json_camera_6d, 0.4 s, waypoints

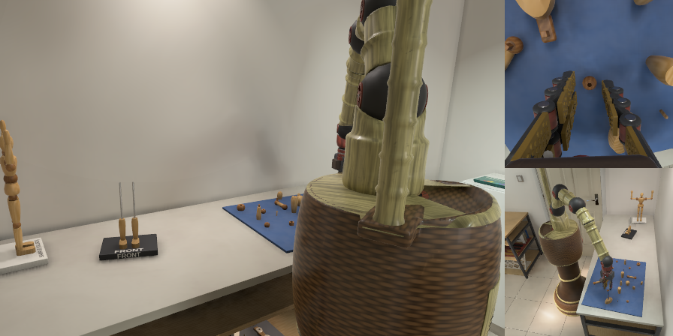R 344 125 1461, -4 97 23, -26 -23 94, 31. Base. Camera 1341, 3 -97 -24
{"arm": {"position": [0.344, 0.125, 1.461], "rotation": [-0.964, 0.023, -0.264, -0.262, -0.230, 0.937], "gripper": 0.031}, "base": [0.000, 0.000, 0.000]}

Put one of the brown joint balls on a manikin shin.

{"arm": {"position": [0.347, 0.147, 1.469], "rotation": [-0.963, 0.035, -0.268, -0.268, -0.238, 0.934], "gripper": 0.031}, "base": [0.000, 0.000, 0.000]}
